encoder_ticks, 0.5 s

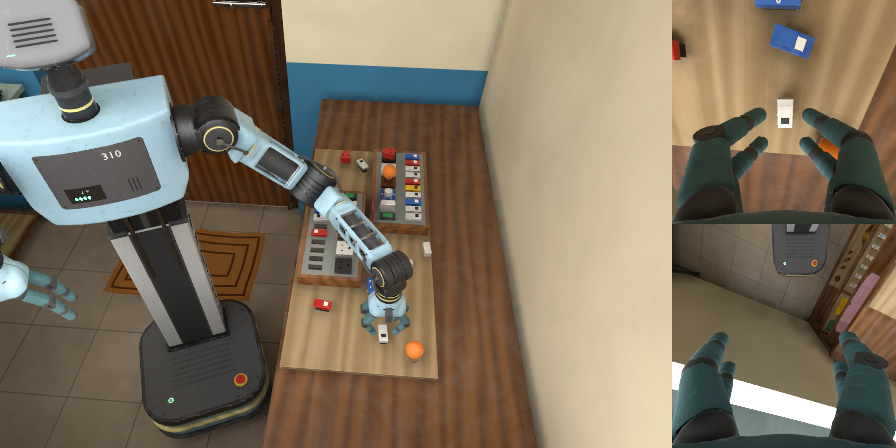R joints 127 44 -101 115 -60 92 159, 380 -130 427, 0 0 -100, 0 100 0, 112, tips 19 -66 131, 19 66 131, -19 66 131, -19 -66 131. L joints 2 43 11 83 -138 94 60, 400 514 81, 0 0 -100, 29 96 0, 37, tips 19 27 131, 19 -26 131, -19 -26 131, -19 26 132. Torso joints 806. Base. Camera 926 226 1132, -62 20 -76, 30 95 0
3488,2544,896,3353,1362,3100,3859,112,19,-66,131,19,66,131,-19,66,131,-19,-66,131,2074,2540,2170,2989,477,3118,2732,37,19,27,131,19,-26,131,-19,-26,131,-19,26,132,806,0,0,2048

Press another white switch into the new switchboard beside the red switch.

3488,2544,896,3354,1362,3100,3859,112,19,-66,131,19,66,131,-19,66,131,-19,-66,131,2091,2518,2132,2908,459,3045,2712,37,19,27,131,19,-26,131,-19,-27,131,-19,26,132,806,0,0,2048
